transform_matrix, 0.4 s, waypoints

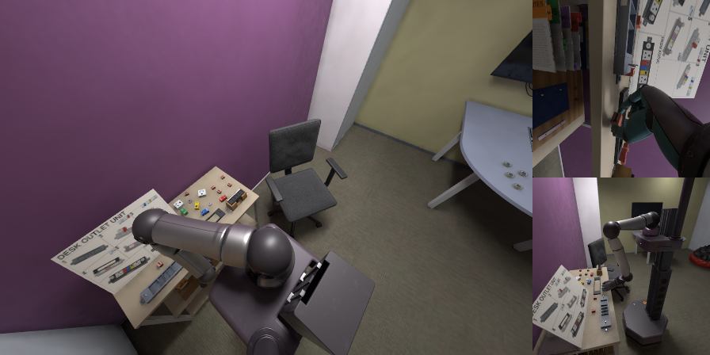R 440 90 797, 40 -66 -64, 86 52 0, 14, tips 15 26 125, 15 66 126, 6 43 74, -10 41 66, -22 39 59. Base. Camera -10 98 1776, 39 -46 -80, -77 -64 0
matrix: -0.335 0.855 0.396 0.440 0.549 0.519 -0.655 0.090 -0.765 -0.003 -0.644 0.797; gripper: 0.014; thumb: 0.015 0.026 0.125; index: 0.015 0.066 0.126; middle: 0.006 0.043 0.074; ring: -0.010 0.041 0.066; little: -0.022 0.039 0.059
base: 0.000 0.000 0.000

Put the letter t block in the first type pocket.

matrix: -0.336 0.855 0.395 0.440 0.550 0.519 -0.655 0.090 -0.765 -0.003 -0.644 0.793; gripper: 0.000; thumb: 0.016 0.033 0.123; index: 0.016 0.056 0.124; middle: 0.006 0.044 0.073; ring: -0.010 0.041 0.065; little: -0.021 0.039 0.058
